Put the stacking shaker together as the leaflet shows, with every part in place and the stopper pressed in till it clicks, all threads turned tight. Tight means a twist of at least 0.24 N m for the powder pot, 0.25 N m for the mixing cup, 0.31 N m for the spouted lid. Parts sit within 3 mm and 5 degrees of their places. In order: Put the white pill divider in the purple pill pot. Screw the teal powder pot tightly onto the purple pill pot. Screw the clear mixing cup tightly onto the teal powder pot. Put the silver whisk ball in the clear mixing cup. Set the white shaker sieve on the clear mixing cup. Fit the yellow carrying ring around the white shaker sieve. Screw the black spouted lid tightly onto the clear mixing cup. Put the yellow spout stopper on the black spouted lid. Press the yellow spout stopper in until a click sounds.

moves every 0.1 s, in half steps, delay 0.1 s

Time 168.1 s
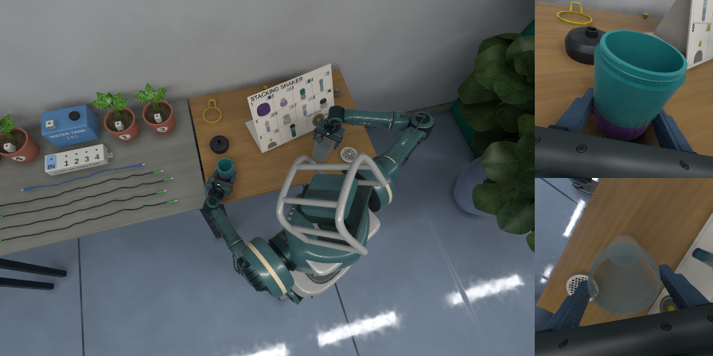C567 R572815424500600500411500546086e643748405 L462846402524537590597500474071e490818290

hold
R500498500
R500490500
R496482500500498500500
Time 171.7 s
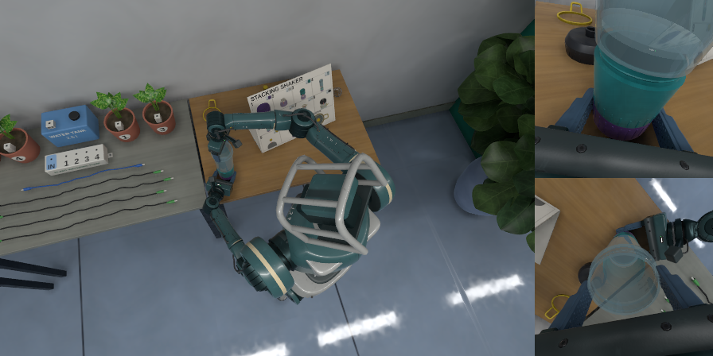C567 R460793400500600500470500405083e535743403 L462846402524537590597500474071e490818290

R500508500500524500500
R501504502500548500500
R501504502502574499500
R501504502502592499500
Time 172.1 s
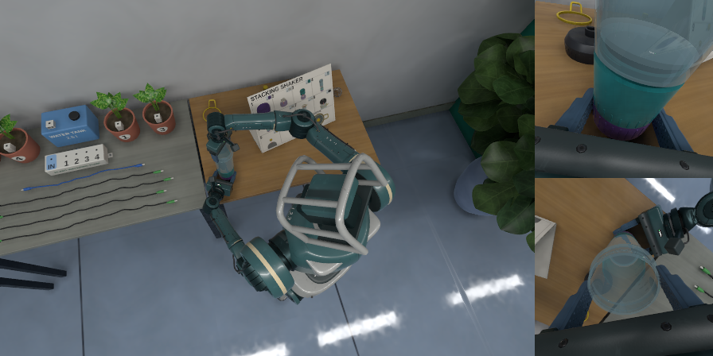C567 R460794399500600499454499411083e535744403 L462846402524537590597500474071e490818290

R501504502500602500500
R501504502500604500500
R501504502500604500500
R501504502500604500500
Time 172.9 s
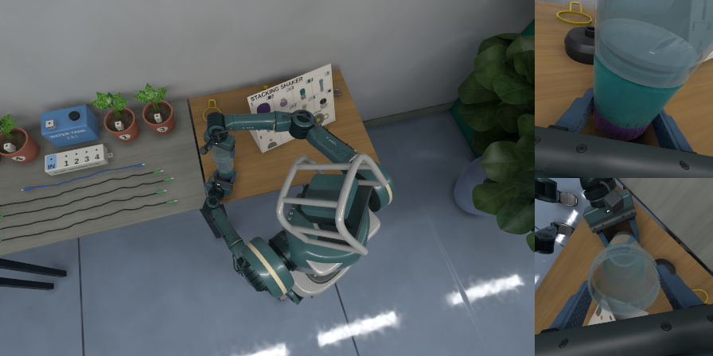C567 R461794399500600499412500547083e535745403 L462846402524538589597501474071e490818290

R501504502500606500500
R500504500502604499500
R500504500502604499500
R501504502500606500500
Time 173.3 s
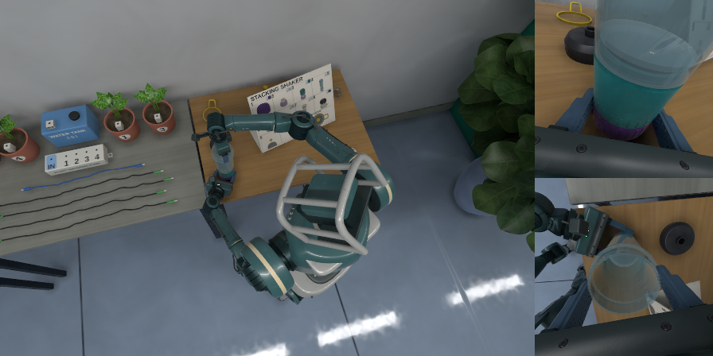C567 R460794399500600500470500595083e535746403 L462846402524537590597501474071e490818290

R503502501501604502500
R503502501501604502500
R500504500500604500500
R500504500500604500500e495514496
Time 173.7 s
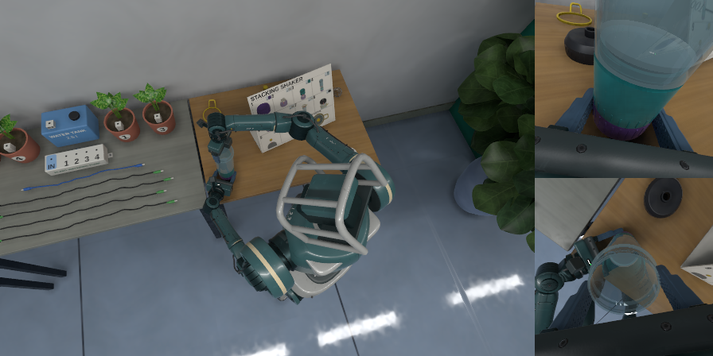C567 R461794399500600499545501589083e535747403 L462846402524537590597501474071e490818290

R500502500502602499500
R500502500500602500500
R500502500500604500500
R500502500502604499500
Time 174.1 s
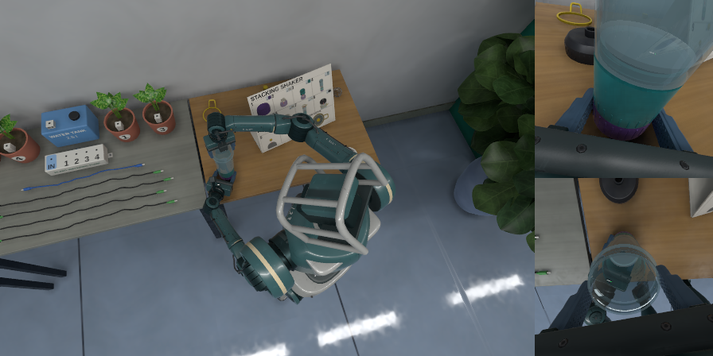C567 R461794399500600499591500541083e535749403 L462846402524537590597501474071e490817290

R500502500502602499500
R500502500500604500500
R500502500500604500500
R499502498500598500500
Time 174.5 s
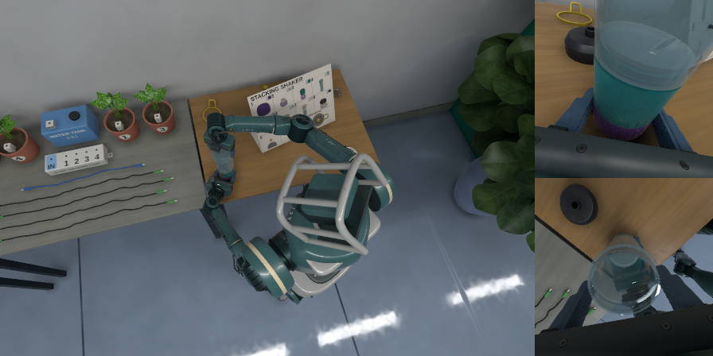C567 R461794400500600500594500466083e535750402 L462846402524537590597501474071e490817290

R500502500500582500500
R500502500500560500500
R500502500500532500500 L500500500
hold
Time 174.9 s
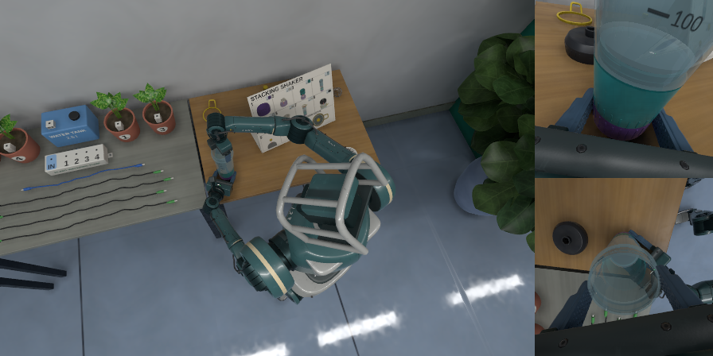C567 R460795399500600500555499417083e534751402 L462846402524537590597500474071e490817290

hold
R500502500500500500528
hold
hold
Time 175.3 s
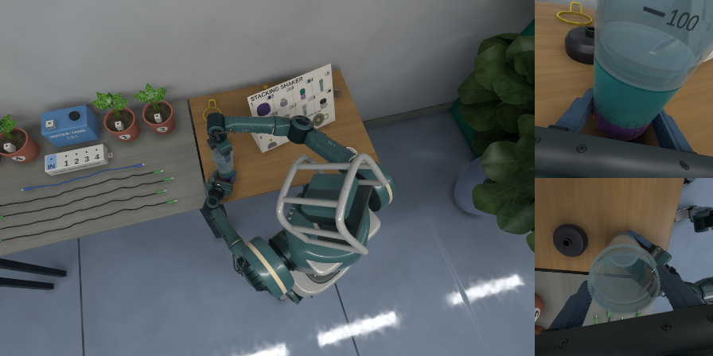C567 R460795399500600500554499416083e534751402 L462846402524537590597500474071e490817290

hold
hold
hold
R500500500501496502500
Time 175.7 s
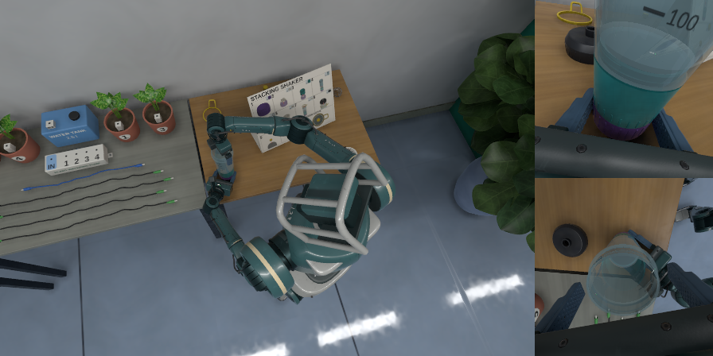C567 R460795399500600500554499416110e534751402 L462846402524537590597500474071e490817290

R500500500501478502500
R500500500500454500500
R500498500500426500500
R500498500502406499500
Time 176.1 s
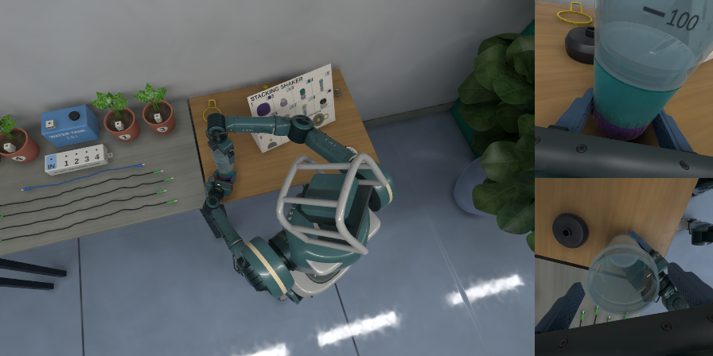C567 R461795399500600500573500432110e535751402 L462846402524537590597500474071e490817290

R500500500502398499500
R500500500500398500500
R501500502500396500500
R501500502500396500500
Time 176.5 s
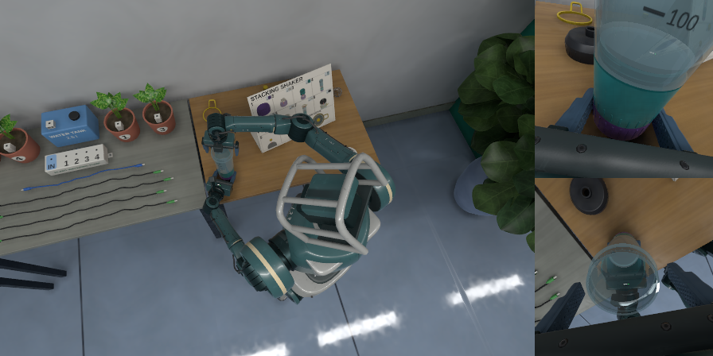C567 R461795399500600500600500500110e535749403 L462846402524537590597500474071e490817290

R500500500500398500500
R500500500500398500500e500502500
R501500502502396499500
R500500500502396499500
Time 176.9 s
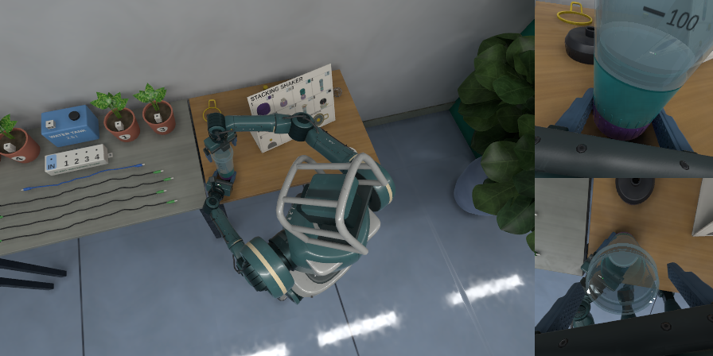C567 R461795400500600500571500570110e535748403 L462846402524537590597500474071e490817290

R500500500500398500500
R500500500500398500500
R501500502500396500500
R500500500500400500500
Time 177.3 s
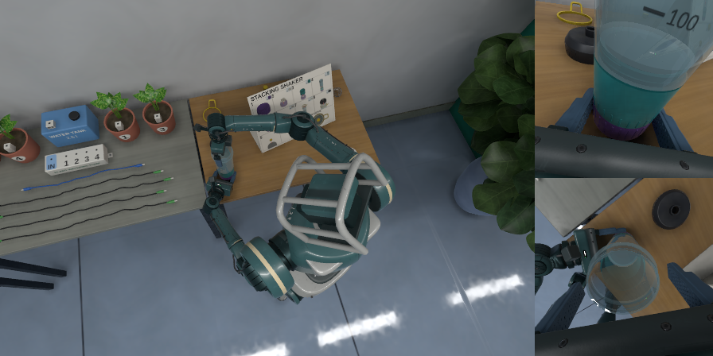C567 R461795400500600500512500599110e535747403 L462846402524537590597500474071e490818290

R500500500500418500500
R498500501500442500500
R498500501500468500500
hold
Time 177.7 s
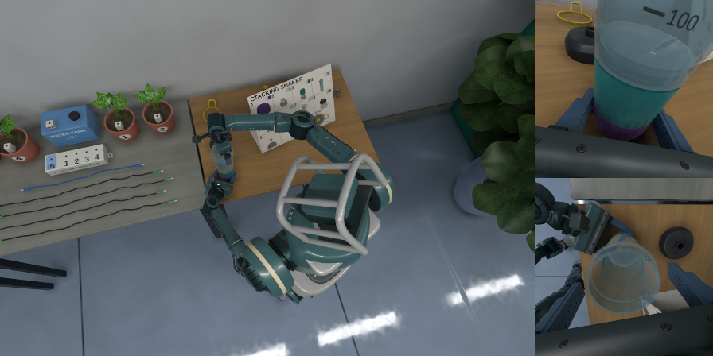C567 R461795400500600500451500587110e535746403 L462846402524537590597500474071e490818290

hold
R502500499500500500464
hold
hold
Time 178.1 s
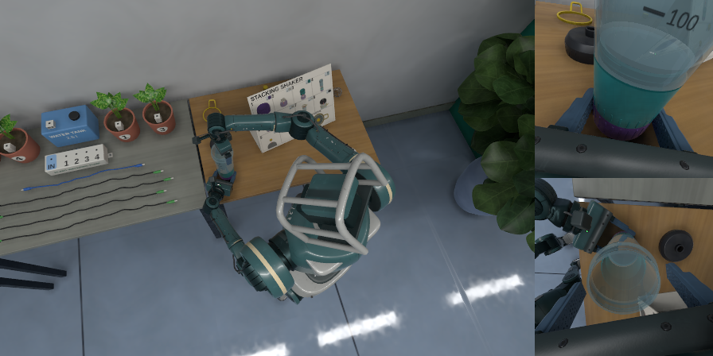C567 R461795400500600500449500586107e535746403 L462846402524537590597500474071e490818290

hold
hold
hold
R500500500500504500500
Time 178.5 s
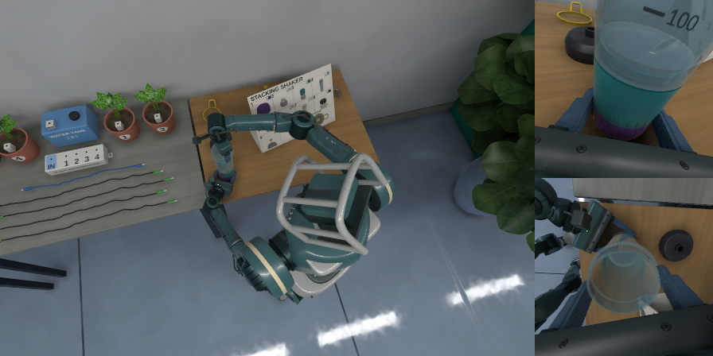C567 R461795400500600500449500586083e535746403 L462846402524537590597500474071e490818290

R500500500502524499500
R500500500502548499500
R500500500500572500500
R500500500500590500500
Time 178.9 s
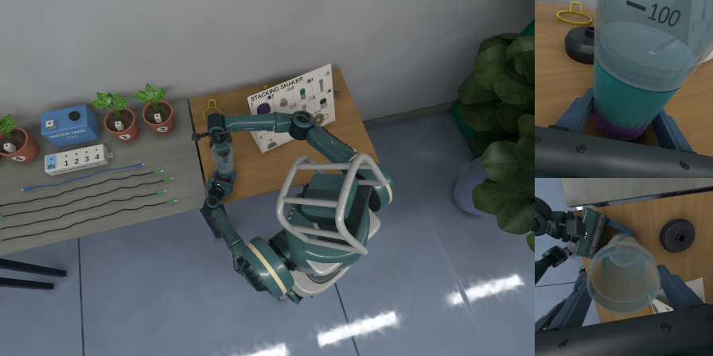C567 R461795400500600500472500596083e535746403 L462846402524537590597500474071e490818290

R500500500500598500500
R500500500500600500500
R500500500501602502500e497512499
R498500501503602501500
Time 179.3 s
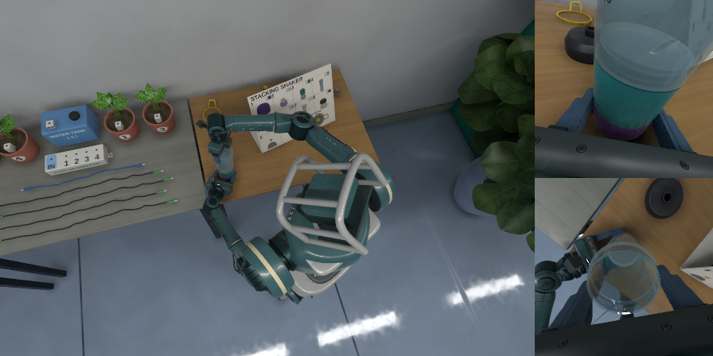C567 R461795399500600500534500594083e535747403 L462846402524538589597500474071e490817290

R498500501500600500500
R498500501501600502500
R500500500503600501500
R500500500501600502500
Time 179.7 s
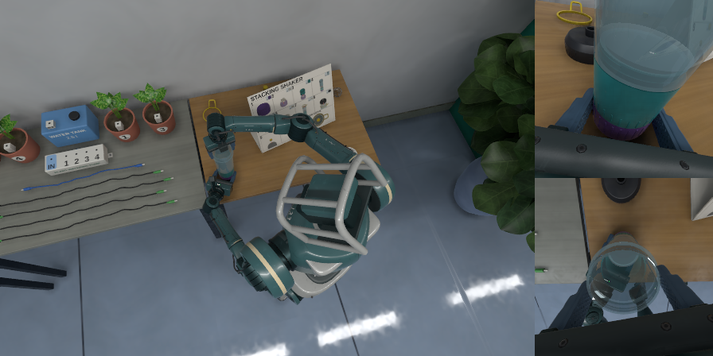C567 R461795399500600500593500537083e535749402 L462846402524538589597500474071e490818290

R500500500501590502500
R498500501501576502500
R498500501501564502500
R498500501501556502500
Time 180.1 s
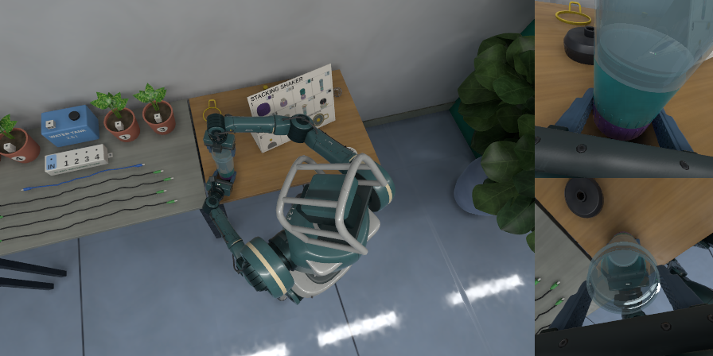C567 R460795399501600500597499476083e534750402 L462846402525538589596501473071e490818290

R499500503501548502500
R499500503501540502500
R499500503503526501500
hold
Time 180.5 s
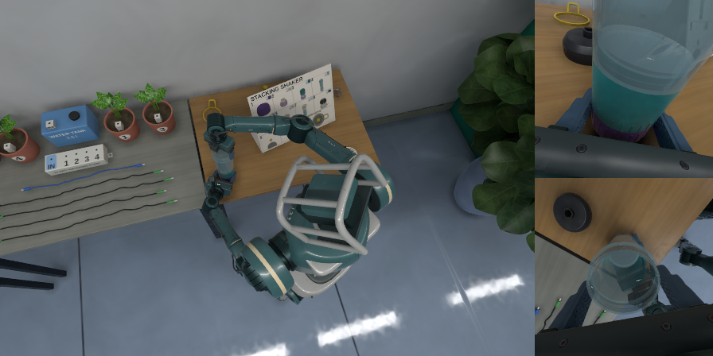C567 R461795399501600499586499449083e534750402 L462846402525537589596501472071e489818290

hold
hold
R499500503504504502527 L497502499499494498540
hold
R498500501503504501500
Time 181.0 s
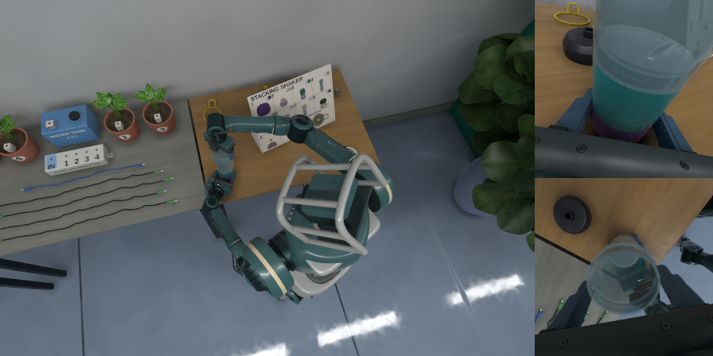C567 R461795399501600499586499448084e534750402 L462846402525537589596501472070e489818290

hold
R499500498
hold
hold
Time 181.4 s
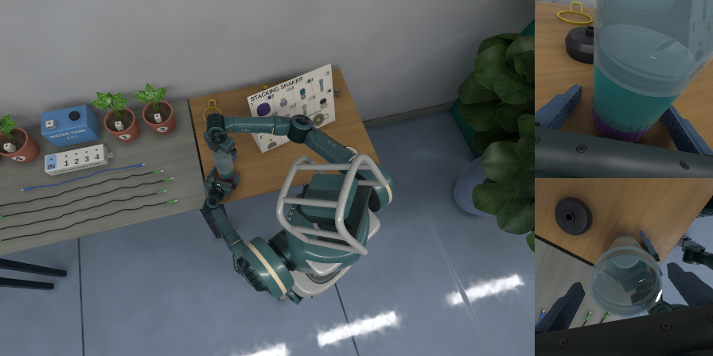C567 R460795399500600500585500447110e534750402 L462846402524537590597500474107e490818290

hold
R500496500 L500498496
R500486500 L496496486
R512472505 L490490467
R530458512502500499500 L483482443498500501500
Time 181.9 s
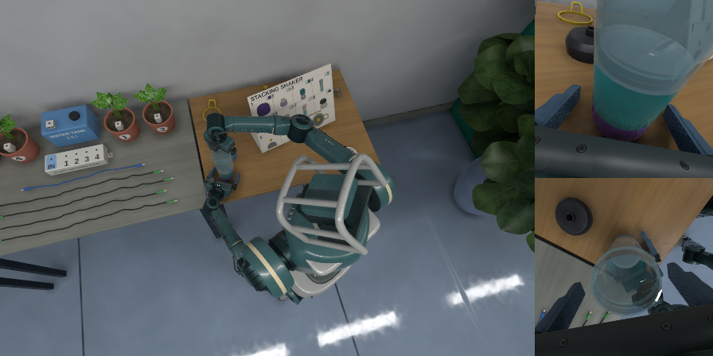C567 R460794400500600500585500447110e534750402 L461846401524537590597500475110e490818289

R557452527505500497500 L466470425492488502500
R588452539509498495500e574456564 L444456415483470503500
R606454547509498495500e593442569 L418450423479456503500e513500462
R613456548508498493500 L395450443479448500500e508500493
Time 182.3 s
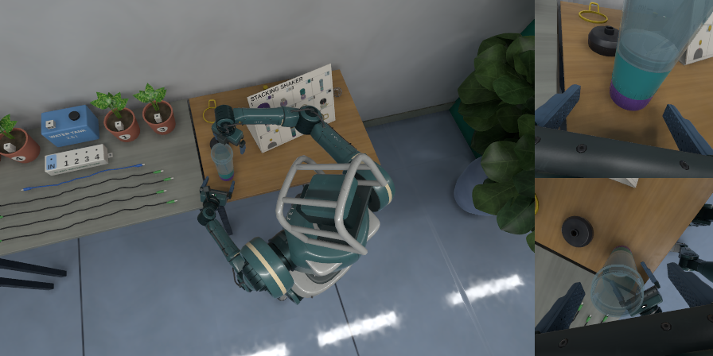C567 R469786403501600503585500447110e544744411 L456841388517541589598500481110e492820276

R613458548508498493500 L380452465483442498500
R612460550508498493500 L377452483486440496500
R612462550508498493500 L394454492489444497500e503494581
R616468548509496492500 L420462498492456498500e503492572
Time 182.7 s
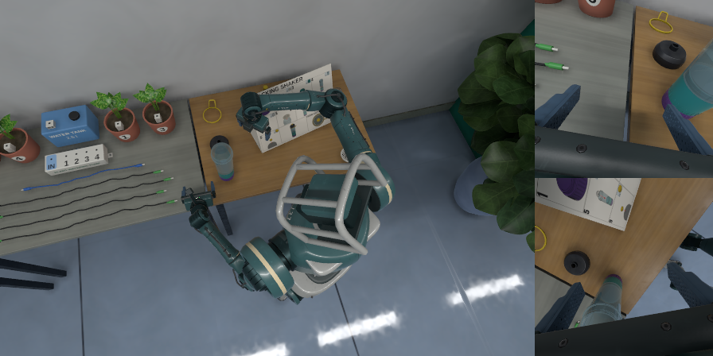C567 R496775415505599511586501449110e565738422 L429828377478554581597500526110e493819281

R619474549509494492500 L450476501495470499500e495492542
R619480549509492492500 L478490501497486499500
R620484548511492491500
R619488546512492493500
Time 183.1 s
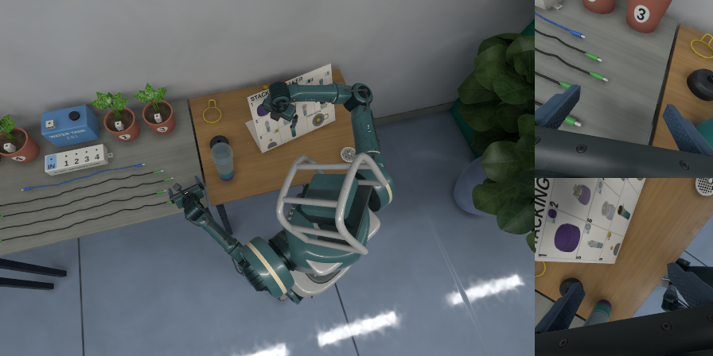C567 R522769426509598518588501452110e588736426 L417822377461558572588500548110e492818290

R619494546512490493500
R619498546510490494500
R620502544512490493500
R620504544512488493500
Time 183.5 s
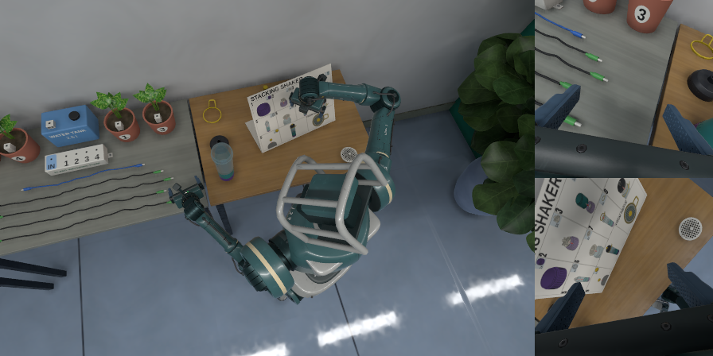C567 R548767436512595528591501459110e613737423 L417822377461558572588500548110e492818291

R620506544513486495500
R620508544513488495500
R617512543513488495500
R616516544513486495500
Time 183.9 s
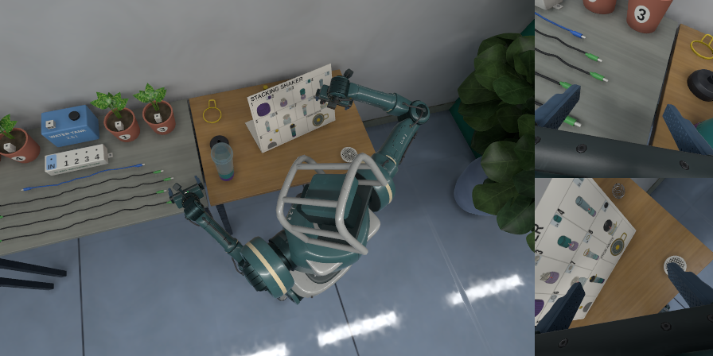C567 R574769445513592538595501468110e638740410 L417822377461557572588500548110e492818291

R615522547516484495500
R612528553518480494500e572510405
R602538561519478496500e557510411
R591548570520476498500e542506425
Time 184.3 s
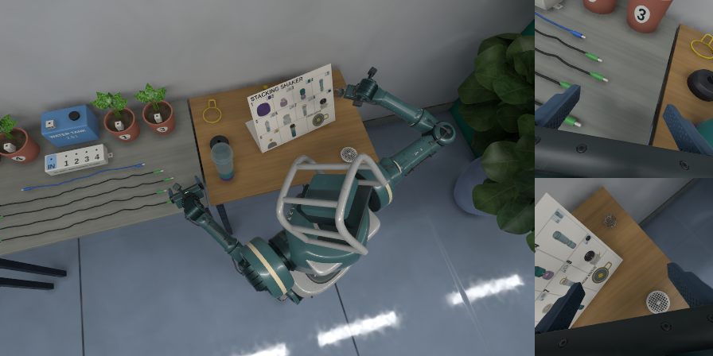C567 R599773455510586549598500480110e656741390 L417822377461557572588500548110e492818291

R576560576522472499500e529500442
R559574582525468499500e515502466 Le500498500
R535582584525466499500e504502495
R515588586524466502500e492502523
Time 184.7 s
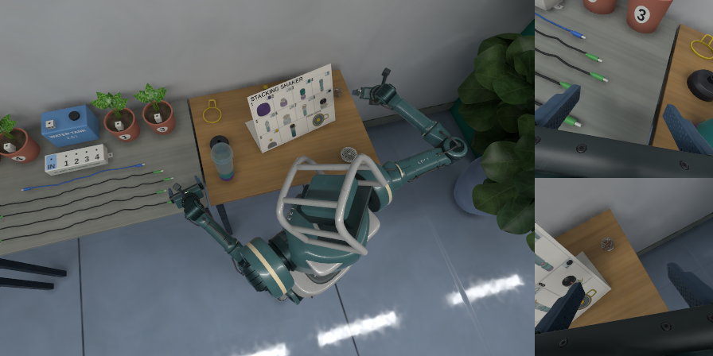C567 R616786471500577564600500500110e662742377 L417822377461557572588500548110e492818291

R496594585523466503500
R481594583521466504500
R476580567517472506500
R477554544512482505500
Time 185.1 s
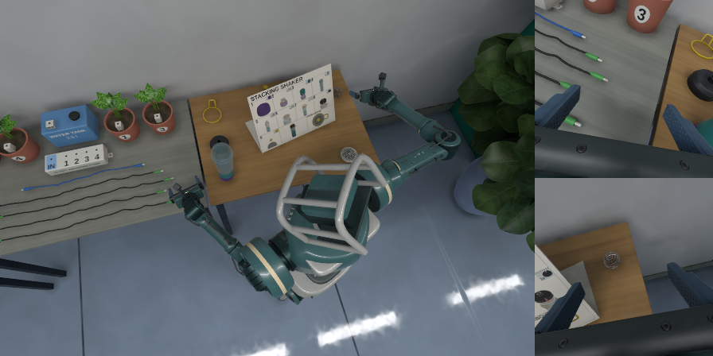C567 R618805489481566573597499525110e658743386 L417822377461557572588500548110e492819291

R481534527506488503500
R482528524506490503500
R484530523505490501500
R488526523505492501500
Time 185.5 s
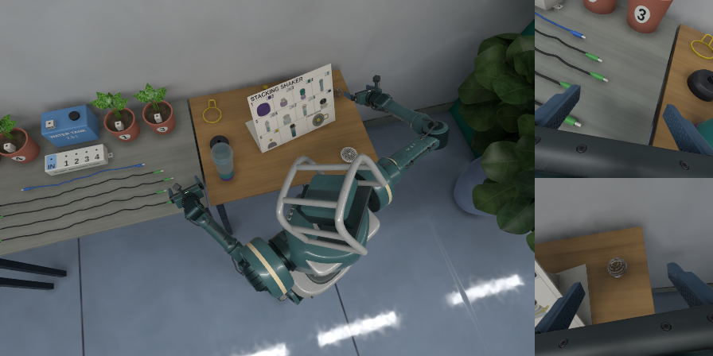C567 R614815497471560575593500536110e652744395 L417822377461557572588500548110e492819291

R493518520505496501500
R491516512502496503500
R489518509499494503500
R492518509500492500500e484506516 Le502496499
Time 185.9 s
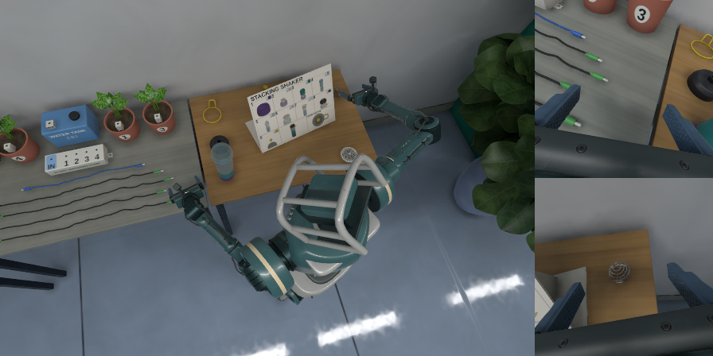C567 R611820500467556576592499540110e648746400 L417822377461557572588500548110e492819291

R491514512501494502500
R492516509503496501500
R491508512504496502500
R490518515503494501500
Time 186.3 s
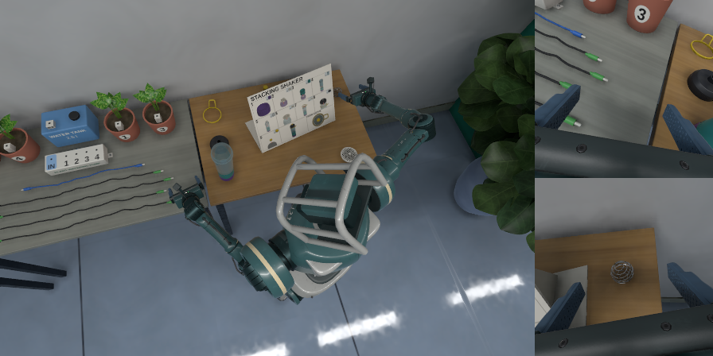C567 R609823503463555575590500544110e645748404 L417822377461557572588500548110e492818291

R484528523505490501500
R481532523504490502500
hold
hold
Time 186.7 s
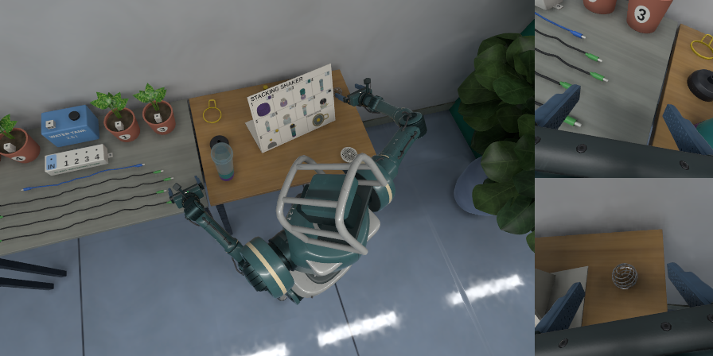C567 R606828507458553574587500550110e638752409 L417822377461558572588500548110e492818291

R502498499
hold
hold
hold
hold
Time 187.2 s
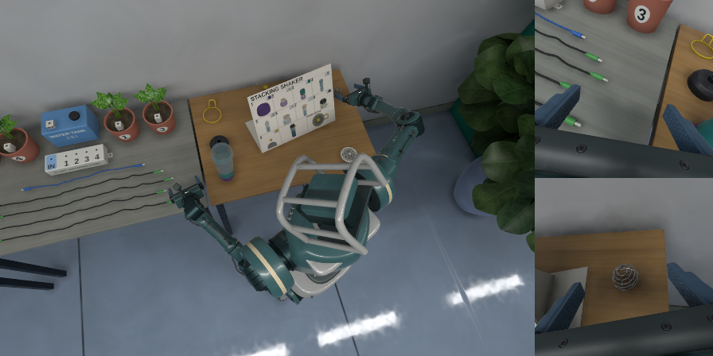C567 R606829507458553574587500550110e638753409 L417822377461558572588500548110e492818291

R498500501
hold
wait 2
R495512507503500501470
R487526517
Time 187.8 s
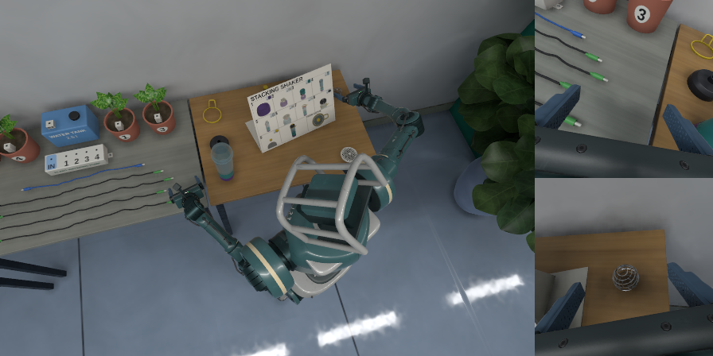C567 R606829507458553574587500550110e638753409 L417822377461558572588500548110e492818291

R480542525
R479548531
R479548528
R484542523
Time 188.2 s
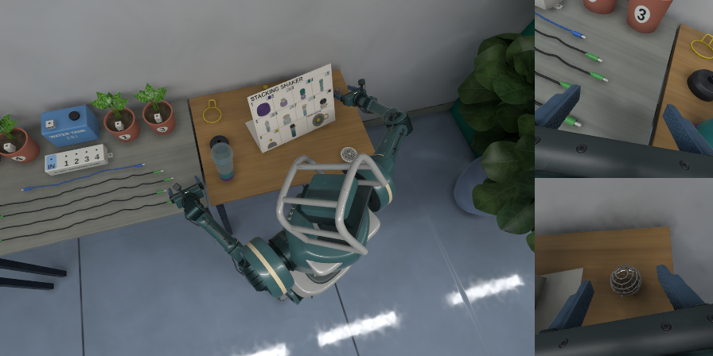C567 R602837512457552574587500550080e628760414 L417822377461558572588500548110e492818291

R491528517
R494516510
R498508504
hold
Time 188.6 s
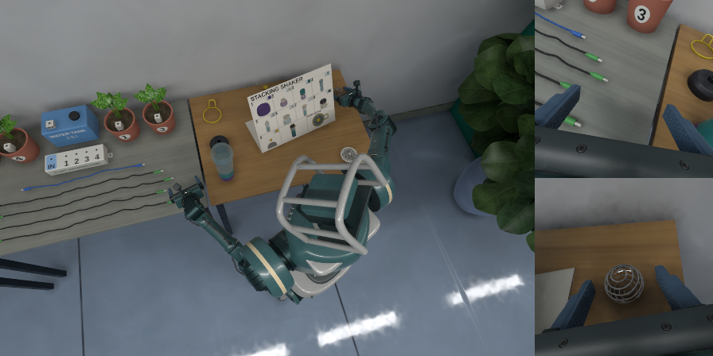C567 R600843516457552574587500550080e618769416 L417822377461558572588500548110e492818291

R501500502
hold
hold
R500500500500500500462
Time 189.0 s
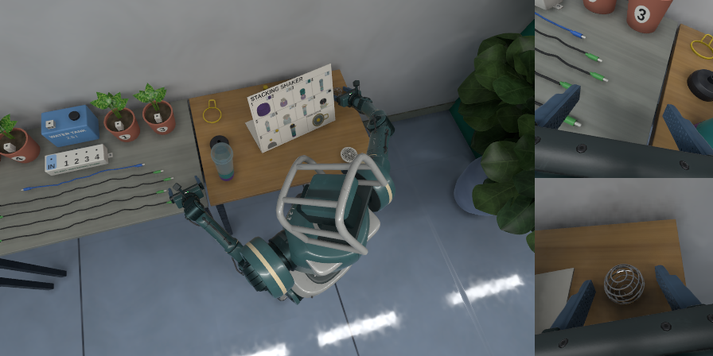C567 R599844516457552574587500550080e617770416 L417822377461557572588500548110e492818291

hold
hold
hold
hold
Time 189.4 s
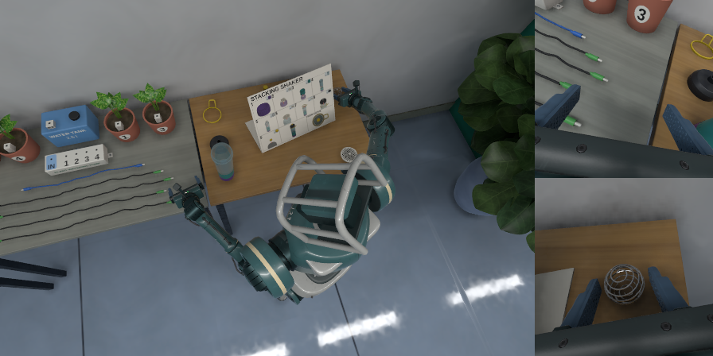C567 R599844516457552574587500550063e617770416 L417822377461557572588500548110e492818291

hold
R500498500 L498500497
R500490500 L486500476500494500500e512500500
R503480498 L472500447500486500500
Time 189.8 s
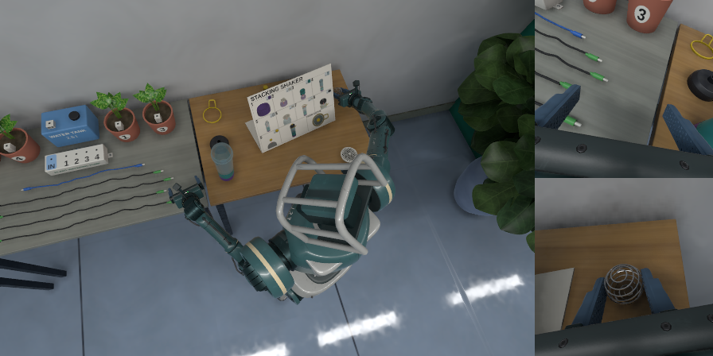C567 R599844516457552574587500550045e617770416 L417822377461557572588500548110e492818291

R510464485503504501500 L454500416500478500500
R515450470505506504500 L439500390500472500500
R521438460507506505500 L434498381500470500500e506504478
R524436454507508505500 L435500383500470500500e507502489
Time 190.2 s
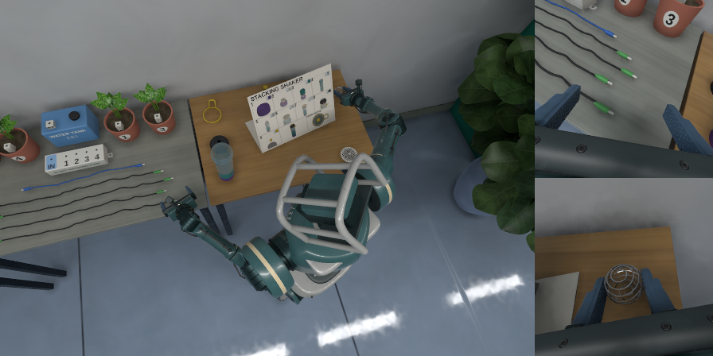C567 R601836513459550576588500548045e628761414 L408822360451557565580500560110e494819287

R521436453507508505500 L448500406500474500500
R519438452509506504500 L464500433498482501500e502500503
R523432448510508506500 L479502464498490501500e502500508
R523424440510512506500
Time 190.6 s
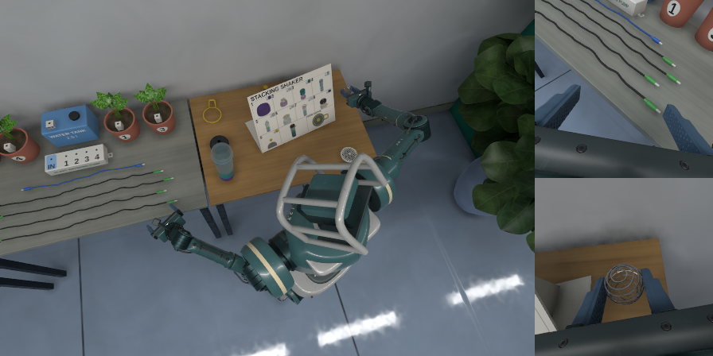C567 R606822503462544582591500542045e644750404 L396822339440557555567500574110e495819285

R512416433509514504500
R494414430508514502500
R465426439503514501500
R437444451497510499500
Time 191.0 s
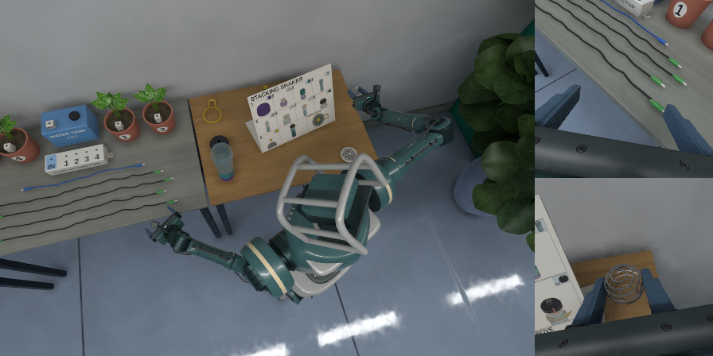C567 R609805489469537588594500533045e654735392 L395823338439557554566500575110e495819286

R414456460492504498500
R402456462489498497500
R396450461488492495500
R398446460488486495500
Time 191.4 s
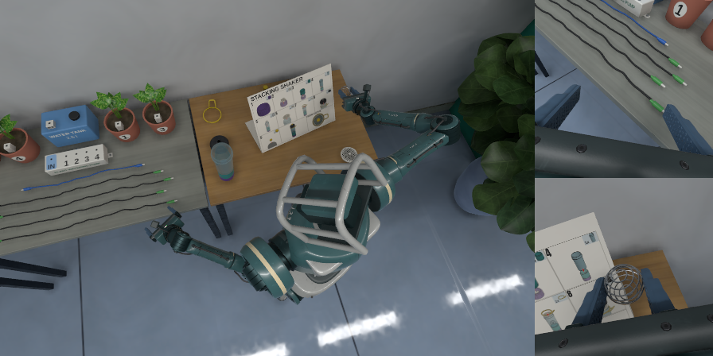C567 R591793480473541587596500530045e654729391 L395823338439557554566500575110e495819286

R403442459489484497500
R403438459491482496500
R403438459491482496500
R403436459491480496500
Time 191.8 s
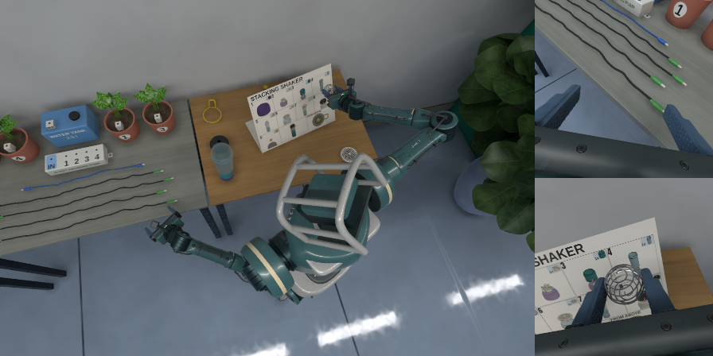C567 R570780471466549580592500540045e652729394 L395823338439557554566500575110e495819286

R406434457491480496500
R409434458493480495500
R422444464494482497500
R438458473496484498500
